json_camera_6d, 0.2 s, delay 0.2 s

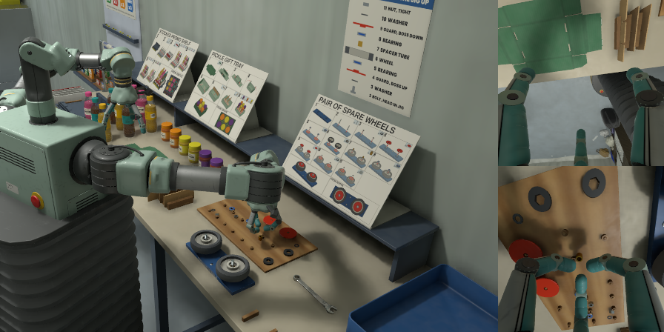R 37 206 1524, -5 89 45, -99 -11 11, 18, tips 0 -17 132, 15 9 132, -15 9 132. L -448 -152 1722, -4 89 46, 84 28 -46, 142, tips 0 82 147, 71 -41 147, -71 -41 147. Base. Camera 923, 4 -89 -46
{"right": {"position": [0.037, 0.206, 1.524], "rotation": [-0.144, 0.442, -0.885, -0.989, -0.106, 0.107], "gripper": 0.018, "thumb": [0.000, -0.017, 0.132], "index": [0.015, 0.009, 0.132], "middle": [-0.015, 0.009, 0.132]}, "left": {"position": [-0.448, -0.152, 1.722], "rotation": [0.539, -0.365, 0.759, 0.841, 0.280, -0.463], "gripper": 0.142, "thumb": [0.000, 0.082, 0.147], "index": [0.071, -0.041, 0.147], "middle": [-0.071, -0.041, 0.147]}, "base": [0.000, 0.000, 0.000]}

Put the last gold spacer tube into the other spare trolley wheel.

{"right": {"position": [0.038, 0.213, 1.532], "rotation": [-0.145, 0.447, -0.883, -0.989, -0.104, 0.109], "gripper": 0.018, "thumb": [0.000, -0.017, 0.132], "index": [0.015, 0.009, 0.132], "middle": [-0.015, 0.009, 0.132]}, "left": {"position": [-0.448, -0.152, 1.721], "rotation": [0.539, -0.365, 0.759, 0.841, 0.280, -0.463], "gripper": 0.142, "thumb": [0.000, 0.082, 0.147], "index": [0.071, -0.041, 0.147], "middle": [-0.071, -0.041, 0.147]}, "base": [0.000, 0.000, 0.000]}
